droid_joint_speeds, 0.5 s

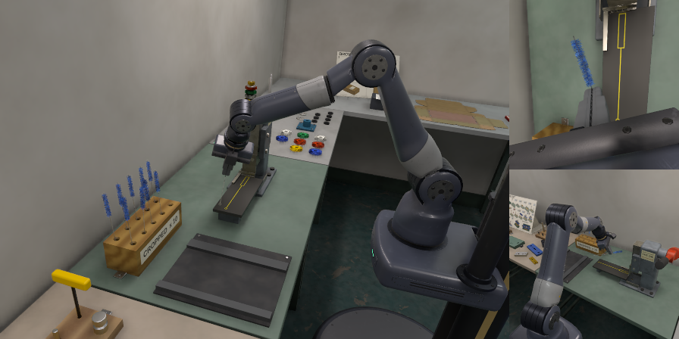R joints -9 43 71 -24 55 97, 637 13 135, 27 -29 -92, -95 -26 -20, 1. Torso joints 462. Base. Camera 330 963 660, 20 -87 -46, -96 -26 6

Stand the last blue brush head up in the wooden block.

[-0.29, -0.02, 0.08, -0.76, -0.14, 0.36, 1.00, 0.000, 0.000, 0.000, 0.000]
